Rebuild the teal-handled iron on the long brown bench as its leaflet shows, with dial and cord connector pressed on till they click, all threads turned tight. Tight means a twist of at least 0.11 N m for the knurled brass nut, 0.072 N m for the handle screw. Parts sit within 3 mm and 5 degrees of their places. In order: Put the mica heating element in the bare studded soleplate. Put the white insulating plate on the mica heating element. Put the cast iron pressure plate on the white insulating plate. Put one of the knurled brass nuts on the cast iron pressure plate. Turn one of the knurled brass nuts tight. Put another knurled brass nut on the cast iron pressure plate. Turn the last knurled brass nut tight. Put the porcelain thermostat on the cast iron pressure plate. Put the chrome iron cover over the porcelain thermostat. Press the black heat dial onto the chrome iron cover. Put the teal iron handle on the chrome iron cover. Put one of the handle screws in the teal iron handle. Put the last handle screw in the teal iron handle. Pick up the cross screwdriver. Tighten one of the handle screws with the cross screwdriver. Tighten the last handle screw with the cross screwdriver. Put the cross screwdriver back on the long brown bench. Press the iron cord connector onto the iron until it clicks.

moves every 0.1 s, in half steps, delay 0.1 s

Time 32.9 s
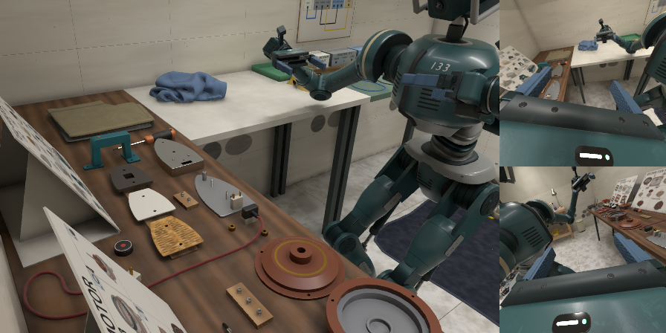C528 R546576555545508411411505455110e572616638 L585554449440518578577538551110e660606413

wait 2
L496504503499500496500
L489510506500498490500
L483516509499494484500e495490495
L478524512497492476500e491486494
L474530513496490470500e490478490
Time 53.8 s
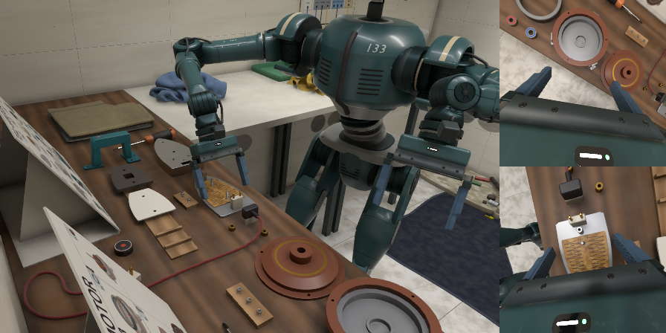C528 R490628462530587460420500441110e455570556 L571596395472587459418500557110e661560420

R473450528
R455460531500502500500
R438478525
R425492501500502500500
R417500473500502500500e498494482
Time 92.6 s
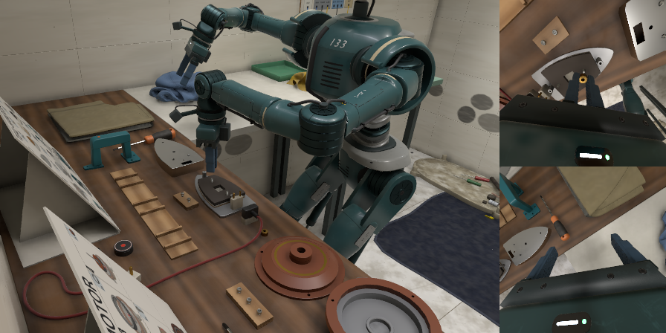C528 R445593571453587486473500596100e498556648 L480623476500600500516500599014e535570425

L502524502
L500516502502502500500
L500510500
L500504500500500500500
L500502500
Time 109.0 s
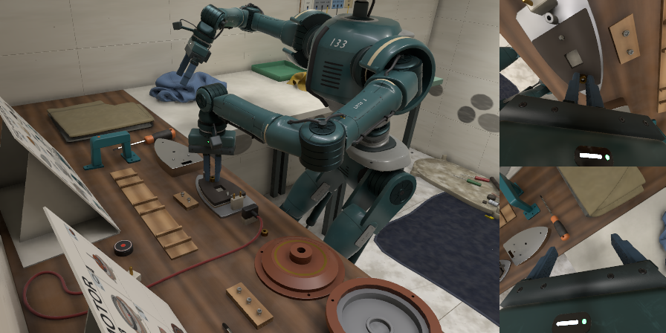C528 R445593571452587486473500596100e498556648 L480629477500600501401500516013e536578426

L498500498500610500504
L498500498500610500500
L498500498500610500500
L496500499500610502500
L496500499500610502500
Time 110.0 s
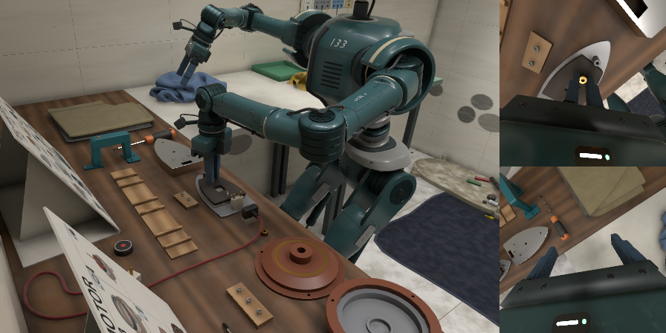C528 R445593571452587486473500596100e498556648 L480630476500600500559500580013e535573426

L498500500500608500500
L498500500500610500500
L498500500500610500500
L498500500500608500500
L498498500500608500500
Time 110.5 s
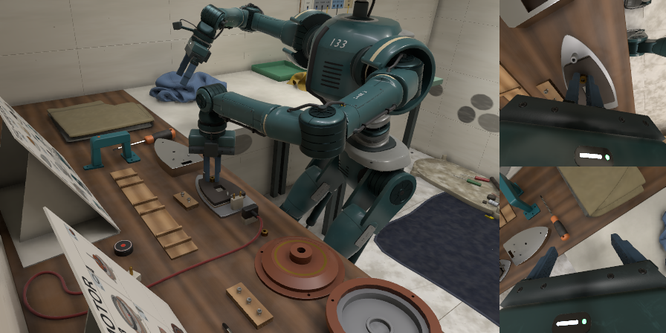C528 R445593571452587486473500596100e498556648 L480630476499600500600501500013e535571425

L498498500500608500500e496484501
L498498500500602500500
L498498500500568500500
L498498500500530500500
hold
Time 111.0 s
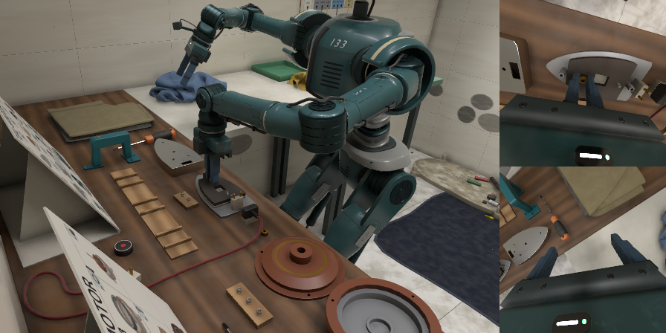C528 R445593571453587486473500596100e498556648 L480630477499600501555501416013e535569425

L498498500500502500500
hold
hold
L500498502500452500510
L500498502500406500507
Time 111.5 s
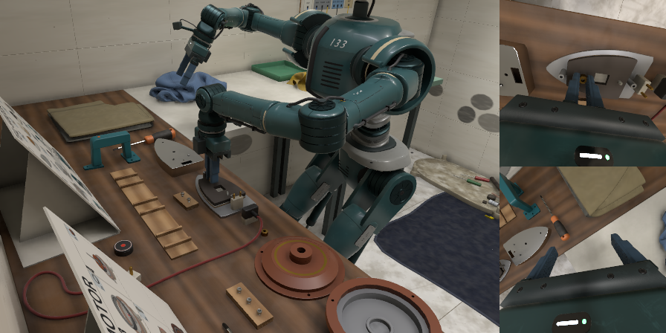C528 R445593571452587486473500596100e498556648 L480630477500600501551501414013e535569425

L500498502500390500500
L502502500500390500500
L500502500500392500500
L500500500500392500500
L500500500498392500500
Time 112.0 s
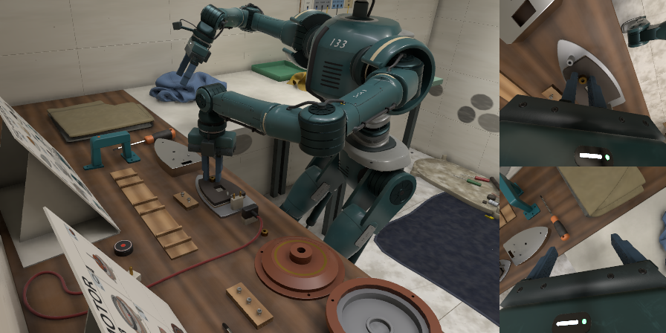C528 R445593571452587486473500596100e498556648 L480630477500600501600500492020e535571425

L502500500498390500500
L500500502500390500500
L500500500500390502500
L500502500500390502500
L500500500500392500500
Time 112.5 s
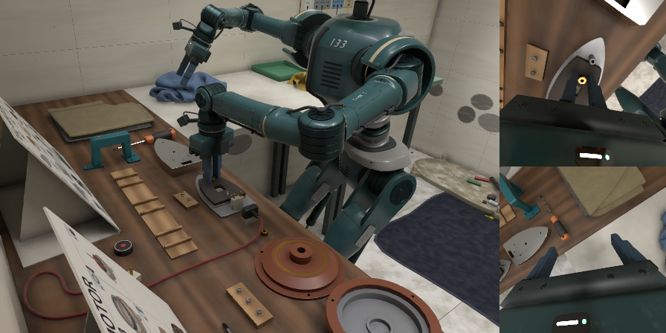C528 R445593571453587486473500596100e498556648 L480629477500600500558500581020e535573426

L500500500500390500500
L500500500500392500500e500502500
L502500500500390500500
L500500500498392500500
L500502500498392500500
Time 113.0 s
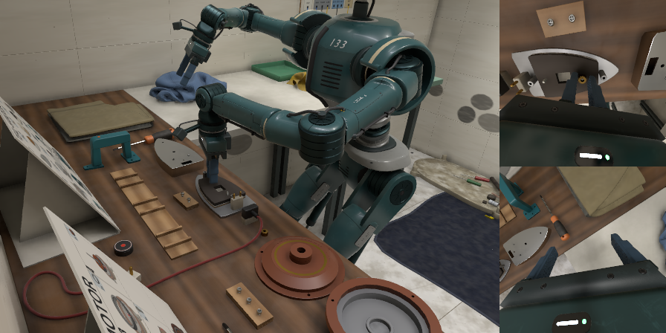C528 R445593571453587486473500596100e498556648 L480629477500600501471499596020e536575426

L500500500500390500500
L500500500500390500500
L500500500500392500500
L500500500498390500500
L500500500498398500500
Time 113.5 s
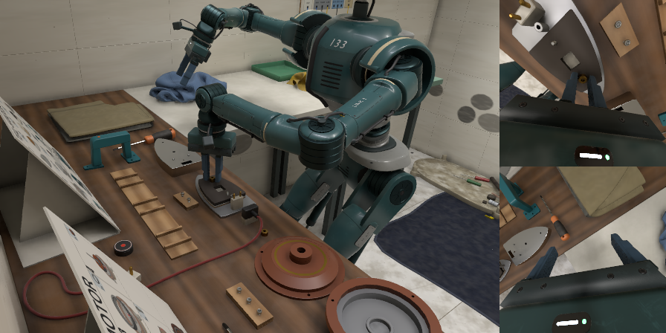C528 R445593571452587486473500596100e498556648 L480630477500600501401500515020e536578426

L500500502500432500500
L500500500500478500490
L500500500500536500500
L500500500500584500500
L502500500500606500495
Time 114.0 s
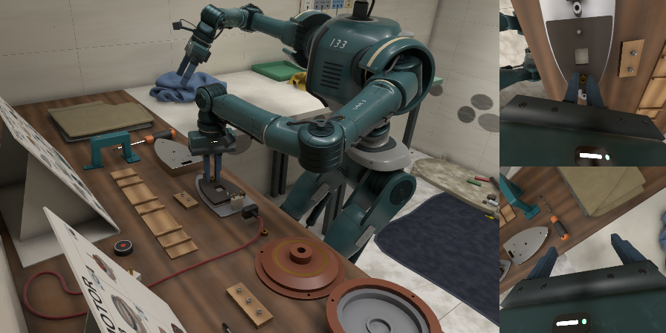C528 R445593571453587486473500596100e498556648 L480629477500600500405500469014e536580427

L500500500500610500500
L500500500502610498495
L500500500502610498500
L500500500500610500500
L498500500500610500500
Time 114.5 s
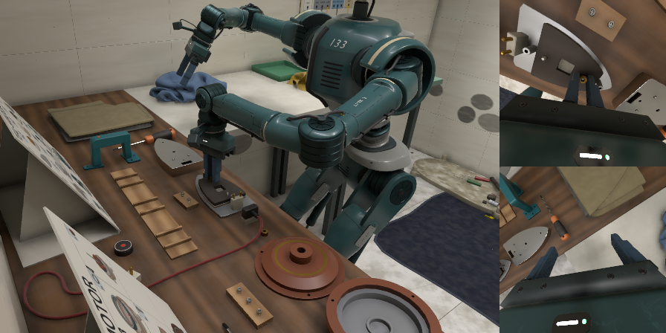C528 R445593571452587486473500596100e498556648 L480630477500600500428500570014e536577426

L498500500500608500500
L498500500500610500500
L498500500502610500500
L498500502502610500500
L498500502502608500500
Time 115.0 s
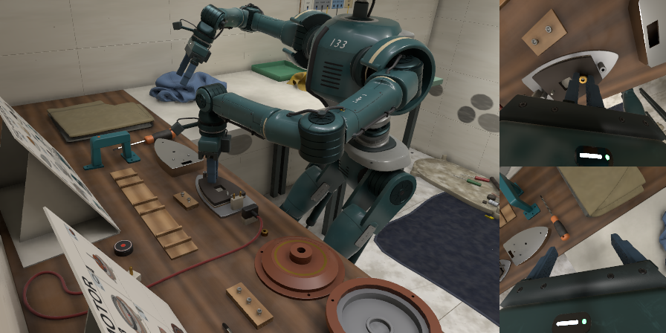C528 R445593571452587486473500596100e498556648 L480630477500600500522500597014e536574426

L498500502502610500500e498482498
L498500502502610500500
L498500502502608500500
L499500504502608500500
L499500504502610500500
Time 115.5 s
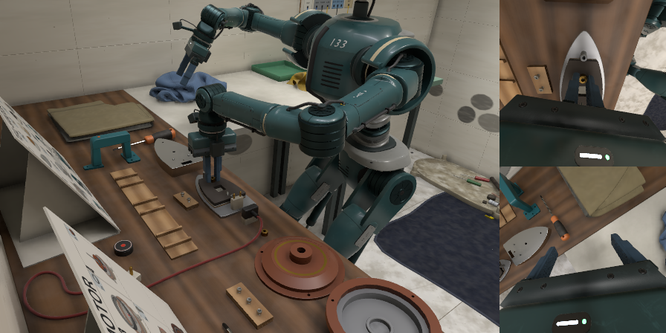C528 R445593571452587486473500596100e498556648 L480630476500600500595500532014e535571425

L499500504502610500500
L499500504500610500500
L501500504500610500500
L501500504502604498500
L501500504502568498500
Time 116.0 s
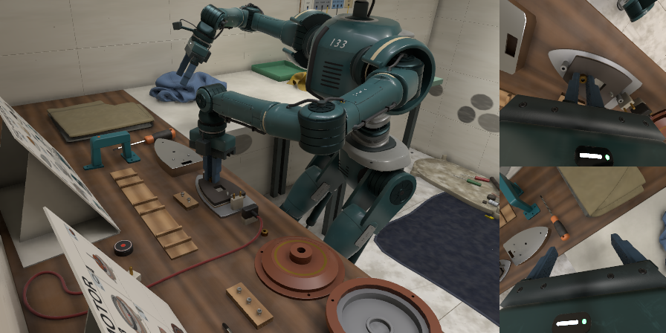C528 R445593571453587486473500596100e498556648 L480630476499600500576500435014e535569425

L501500504500530500500
L500500502500508500500
hold
hold
L503500504502456500510
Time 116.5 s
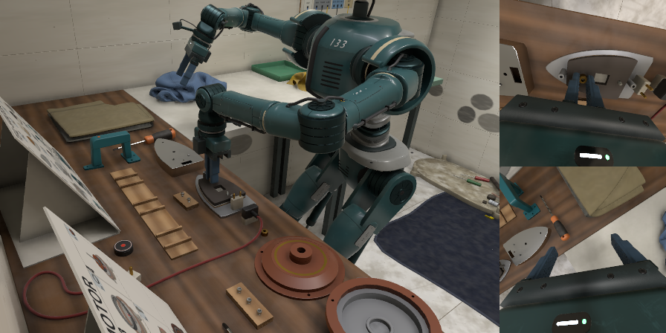C528 R445593571453587486473500596100e498556648 L480630477500600500552500415014e535569425

L503500506502410500506
L503500504502392500500
L500500500500390500500
L500500498500390500500
L500500500500392500500
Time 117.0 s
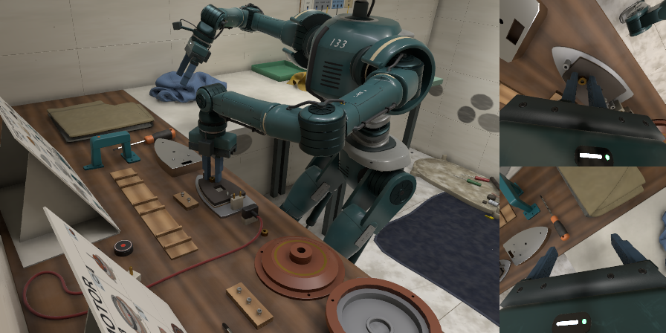C528 R445593571453587486473500596100e498556649 L480630477500600501596500471020e535571425

L500500500500392500500
L500500500500390500500
L500500500500390500500e500502500
L500500500500390498500
L500500500500390498500
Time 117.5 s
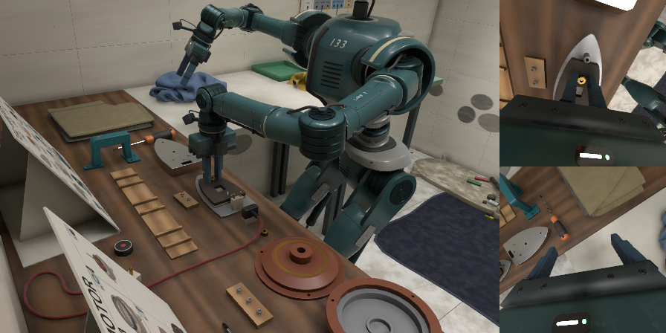C528 R445593571453587486473500596100e498556648 L480630477500600501574499567020e536572425

L500500500498392500500
L500502500498392500500
L500500500500390500500
L500500500500390500500
L502500500500392500500
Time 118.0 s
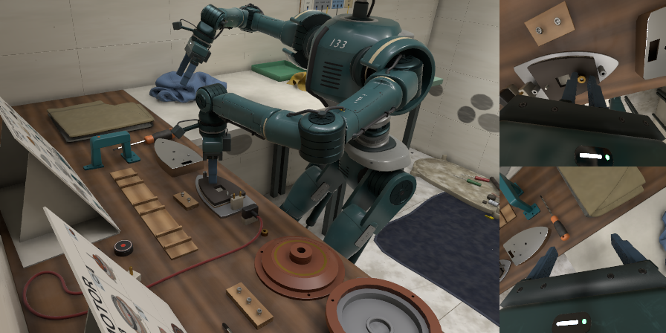C528 R445593571452587486473500596100e498556648 L480630477500600501481499598020e536575426

L500500502500390500500
L500500500498390498500
L500502500498392498500
L500500500500392500500
L500500500500392500500
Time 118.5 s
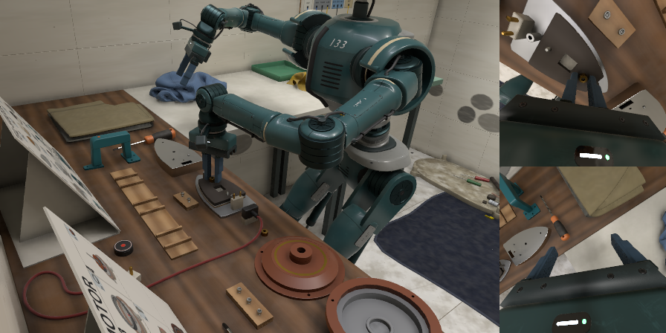C528 R445593571453587486473500596100e498556648 L480630477500600501406500535020e536578426

L500500500500398500500e500504502
L500502500500432500500
L500500500500478500490
L500500500500538500500
L500500500500586500500
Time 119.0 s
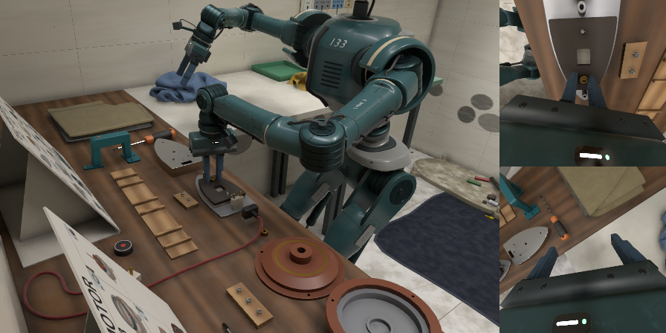C528 R445593571452587486473500596100e498556648 L480630477500600501406500466018e536579426

L502500500500606500500
L500500500500608500500
L500500500500608500496
L500500500500608500504
L498500500500610500500
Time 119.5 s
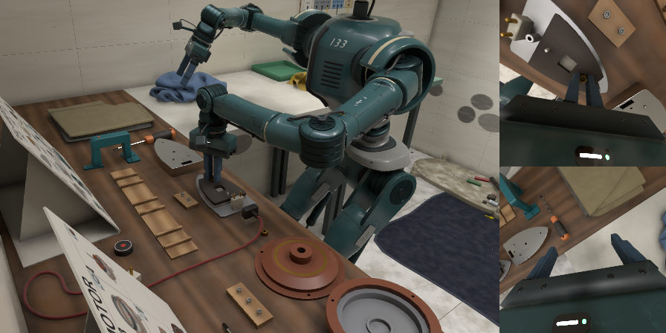C528 R445593571452587486473500596100e498556648 L480630477500600501411500545013e536577426

L498500500502610500500
L498500500502610500500
L498500502502610502500
L496498503502608502500
L496498503502610502500
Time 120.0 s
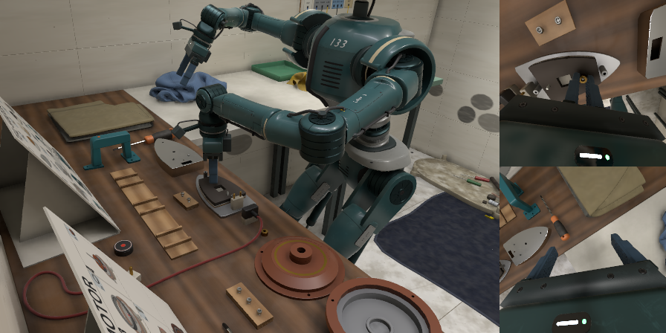C528 R445593571452587486473500596100e498556648 L481630477501600501493499600013e536574426

L497498505502610502500
L497498505502610502500
L497498505502610502500
L499498504502610502500
L499498504502610502500
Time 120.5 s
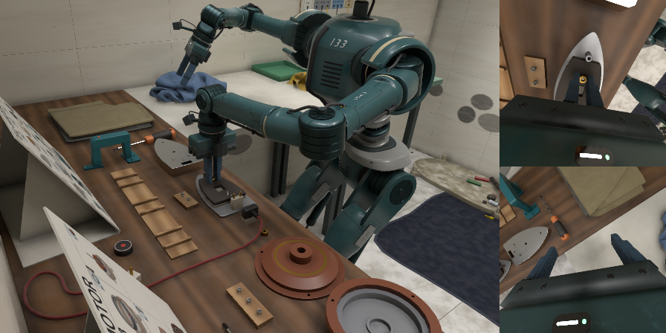C528 R445593571452587486473500596100e498556648 L480630477500600500587499550013e535572425

L499498504502610500500
L501498504502610500500
L501498504502610500500
L501498504500610500500
L501498504500602500500
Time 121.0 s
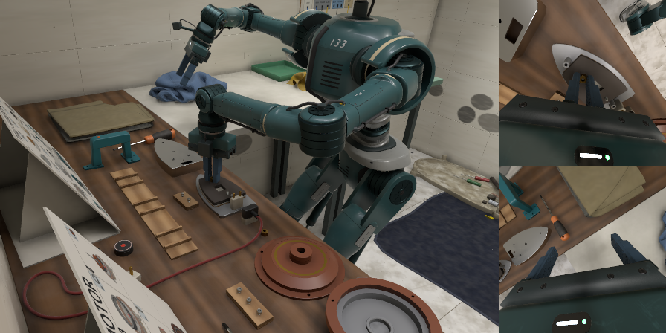C528 R445593571453587486473500596100e498556649 L480630477500600501592500460013e535571425

L500498502500568500500
L502498502502530500500
hold
L502498502500502500500
hold
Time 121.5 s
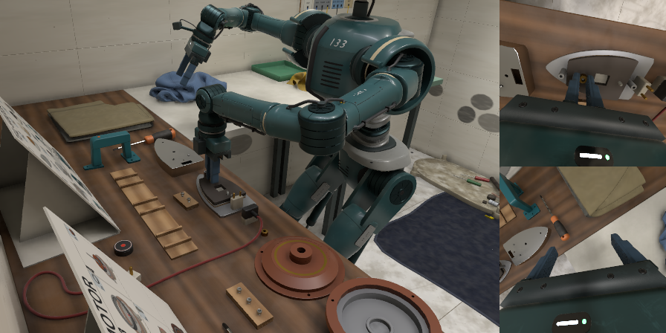C528 R445593571453587486473500596100e498556649 L480630477500600501551501414013e535570425

hold
L502498500500454498510e498494500
L502498500500408498507
L502498500498390500500
L500500498498388500500
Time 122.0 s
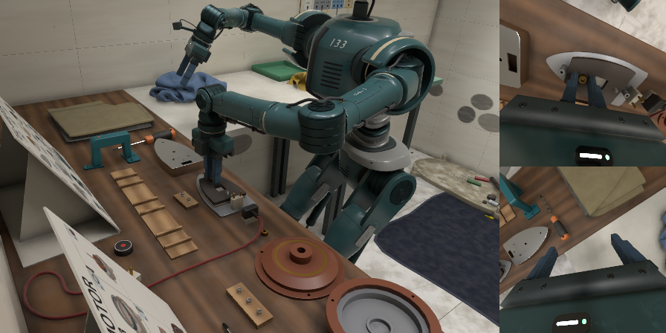C528 R445593571453587486473500596100e498556648 L480630477500600501576500435020e535569425

L500500498500390500500
L500500500500390500500
L500502500500392500500
L500502500500392500500
L500500500498390500500
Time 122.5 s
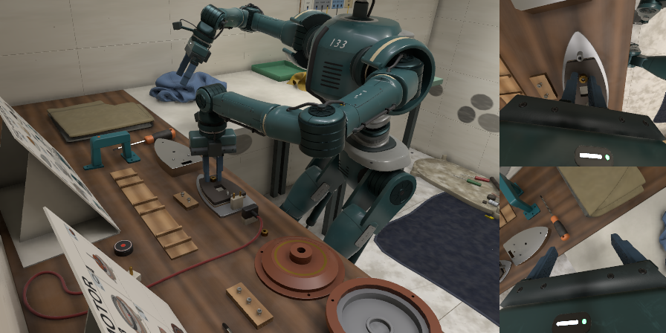C528 R445593571452587486473500596100e498556648 L480630477500600501597499522020e535571425

L500500500498390500500
L500500502500392500500
L500500500500390500500
L500500500498390500500
L500500500498390500500
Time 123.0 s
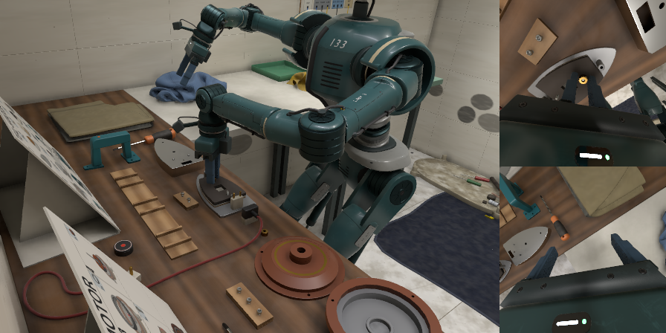C528 R445593571453587486473500596100e498556648 L480630477501600501522499598020e536574426

L500500500500392500500e502504500
L500500500500390500500
L500500500498390500500
L500500500498392500500
L500500500500392500500
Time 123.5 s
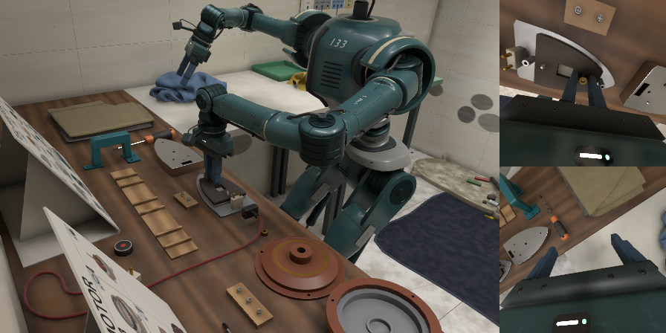C528 R445593571452587486473500596100e498556648 L480630477500600501435500576020e536576426

L500502502500390500500
L500500500498390500500
L500500500498398500500
L500500500500434500500
L500500500500478500490
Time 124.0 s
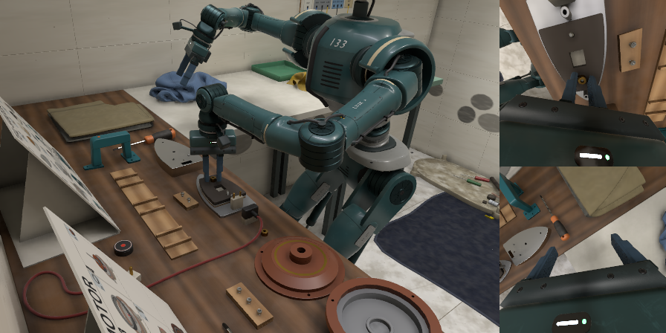C528 R445593571453587486473500596100e498556648 L480630477500600500401500485020e536579427

L500500500500536500500
L500500500502584500500
L500500500502606500494
L500500500500610500500
L500500500500610500500
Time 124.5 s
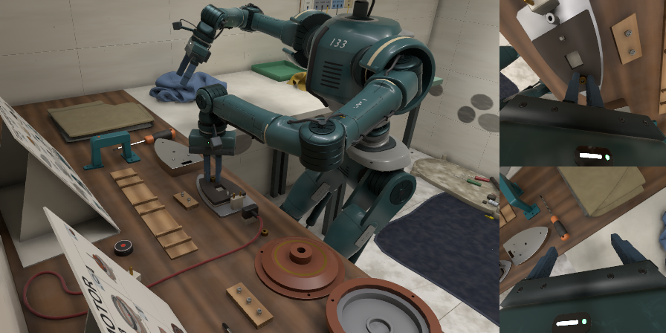C528 R445593571453587486473500596100e498556648 L480630477500600501401500516014e536578426

L500500500500608500504
L500500500500608500500e499484496
L500500500500608500500
L502500498502610500500
L502500498502610500500
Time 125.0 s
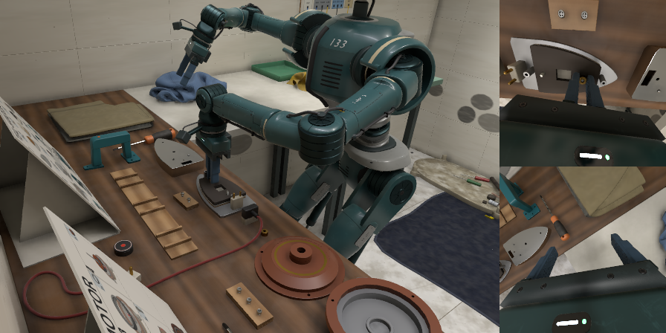C528 R445593571453587486473500596100e498556648 L480630477500600500462500593014e536575426

L502500498500610500500
L502500498500610500500
L502500498500608498500
L502500498500608500500
L501500496500610500500
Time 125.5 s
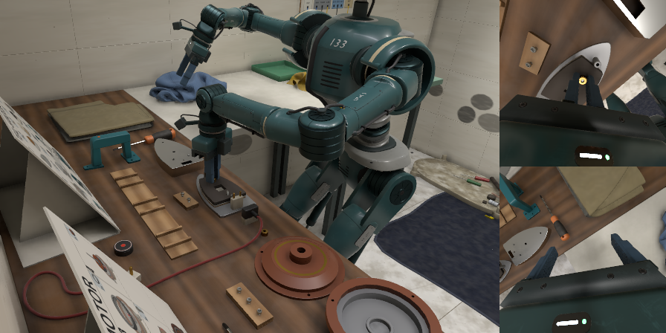C528 R445593571453587486473500596100e498556649 L480630477500600501559499580014e535573426

L499500496500610500500
L499500496500608500500
L499498496500608500500
L499498496498608500500
L499498496498610500500
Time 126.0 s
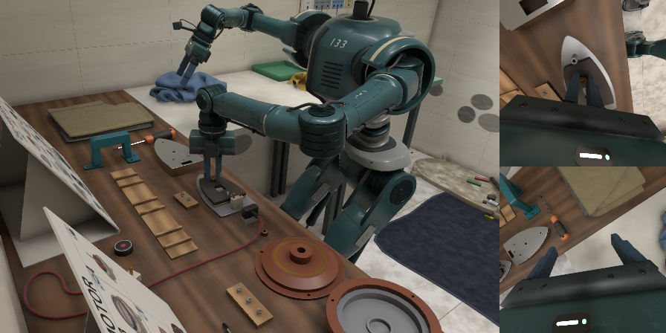C528 R445593571452587486473500596100e498556648 L481630477500600501600500491014e535571425

L499498496500610500500
L497498496500602500500
L497498496500568500500
L497498496500530500500
hold
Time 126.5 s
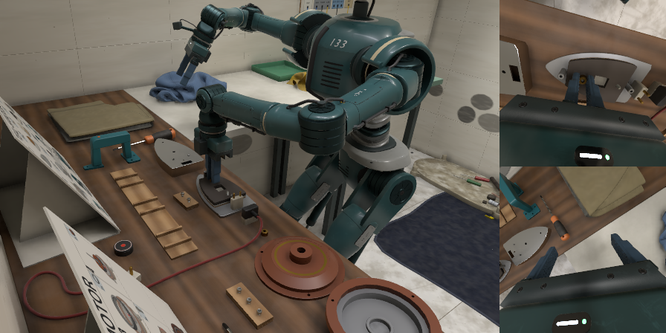C528 R445593571452587486473500596100e498556648 L481630477501600501555501416014e535570425

hold
L497498496498458502510
L495498495496418503506e500498500
L497500496498404502500
L498500500500404502500
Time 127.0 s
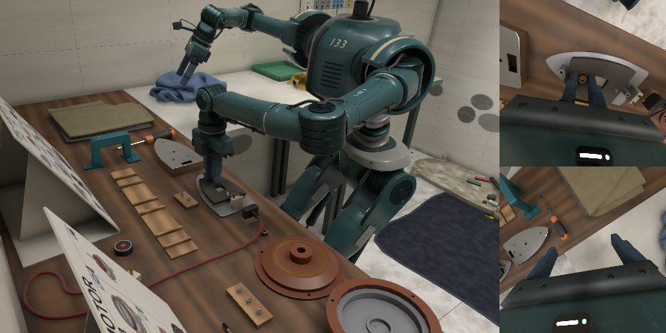C528 R445593571452587486473500596100e498556648 L480630477500600500574500433020e535570425

L500500500500404502500
L500500500500404500500
L500500500500404500500
L500500500500404500500
L500500500500404502500
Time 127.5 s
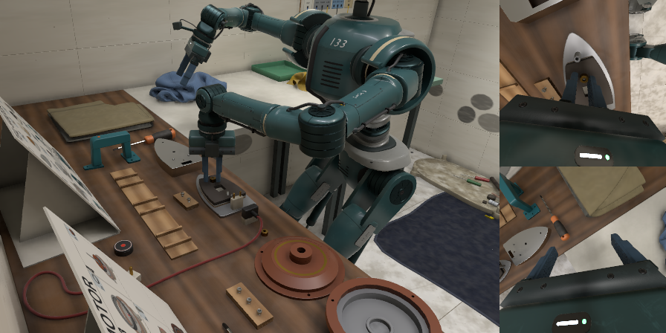C528 R445593571453587486473500596100e498555648 L480630477500600500600500508020e535571425

L500500500500404502500
L500500500500404500500e500502500
L500502500500404500500
L500500500500404502500
L500500500500404502500
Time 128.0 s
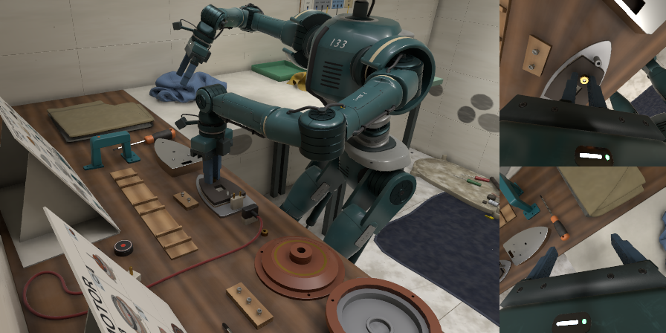C528 R445593571453587486473500596100e498556648 L480630477500600500548500588020e536573425

L500500500500404500500
L500500500500410500500
L500500500500440500500
L500500500500478500490
L500500500500532500500
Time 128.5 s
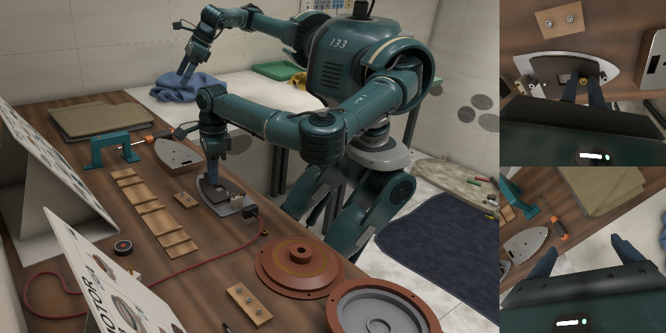C528 R445593571452587486473500596100e498556648 L480630476499600500471500596020e536575426

L500500498500576500500
L500500498500594500500
L502500498498598498496
L501500496498598498504
L501500496498598498500
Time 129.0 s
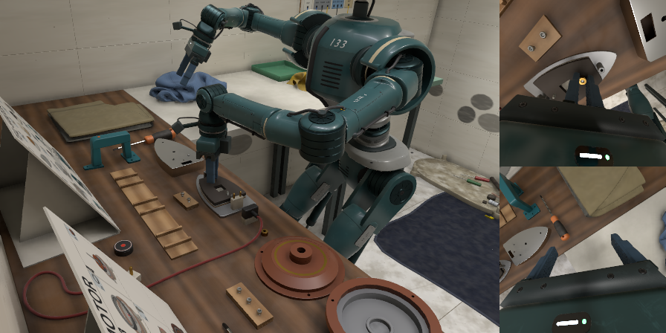C528 R445593571453587486473500596100e498556648 L480630477499600501531500595013e536574426

L499500494498598500500
L499500496500598500500
L499500494500598500500
L499500494498598498500
L499500494498596498500
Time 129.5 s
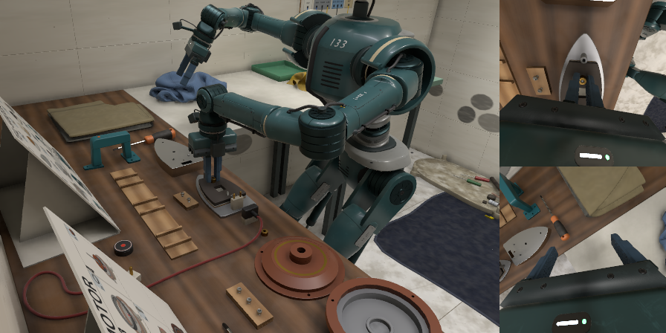C528 R445593571452587486473500596100e498556648 L480630477499600501594500534013e536572425

L499500496498598500500
L497500496498600500500
L497500496498598500500
L497500496500596500500e500486498
L497500496500592500500
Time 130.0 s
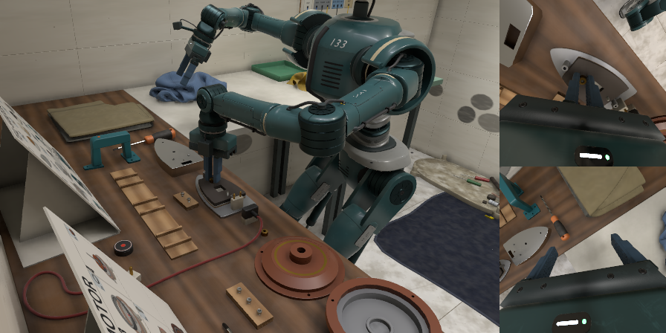C528 R445593571452587486473500596100e498556648 L480630477500600500585500447013e535570425

L495500497498562500500
L495500497498522500510
L496500499500476502507
L498500498500438502500
L500500500500420500500
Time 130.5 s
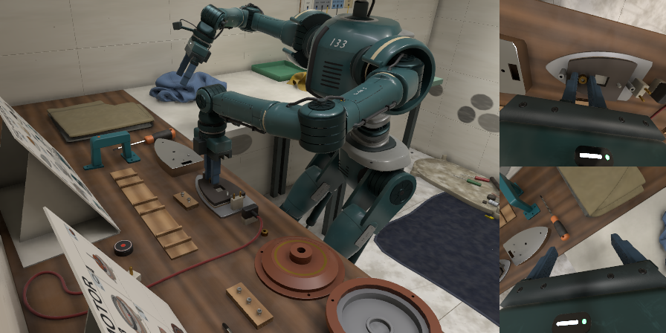C528 R445593571453587486473500596100e498556648 L480630477499600500561501421023e535569425

L500500500500416500500
L500500500500416500500
L500500500500416502500
L500500500500416502500
L500500500500422500500
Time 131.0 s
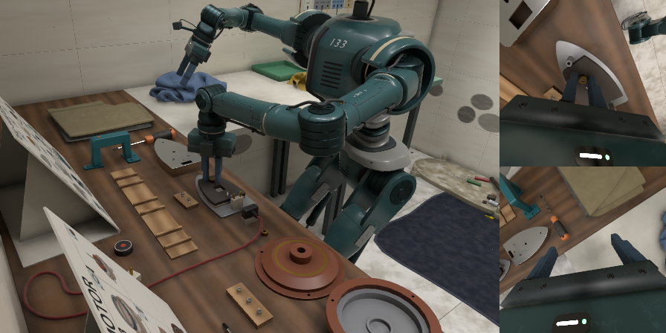C528 R445593571453587486473500596100e498556648 L480630476499600500599501485020e535571425

L500500500500452500500
L500500502500482500500
hold
L500500500500500500486
hold
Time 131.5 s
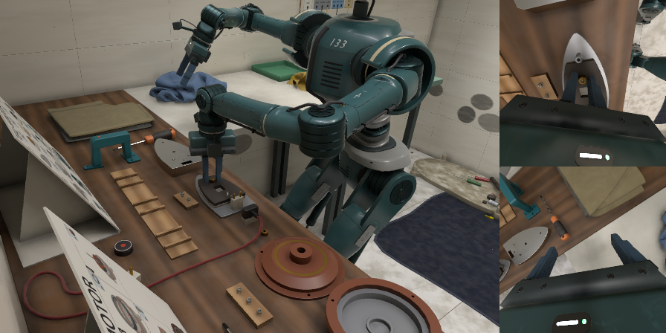C528 R445593571453587486473500596100e498556648 L480630477499600500597501523020e535571425

hold
hold
hold
hold
L502502500500514500500
L502502502502526500500
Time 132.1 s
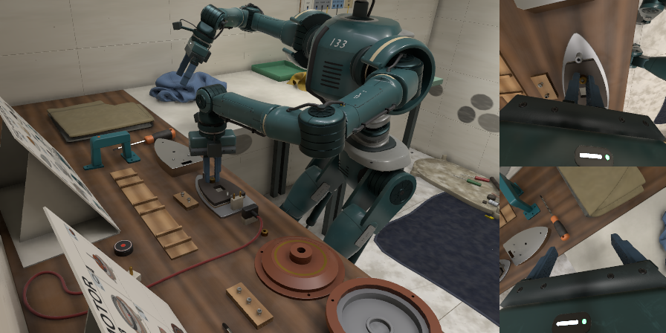C528 R445593571453587486473500596100e498556648 L480630477499600500598501522014e535571425

L502504502502530500500
L502504502500528500500
L502504502500528498500
L502504502500528498500
L502504502500528500500
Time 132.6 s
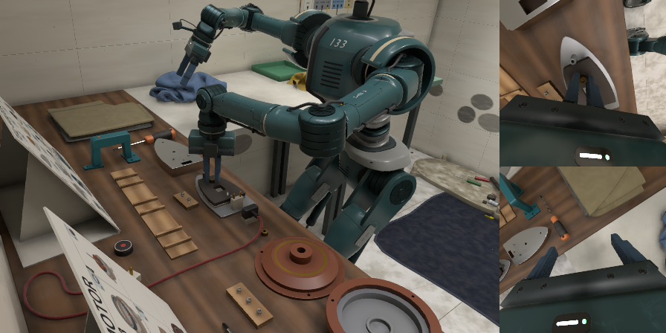C528 R445593571452587486473500596100e498556648 L480630477499600500600501495014e535571425

L502504502500528500500
L502504502502530498500
L502504502502528498500
L502504502500520500500
L502504502500514500500
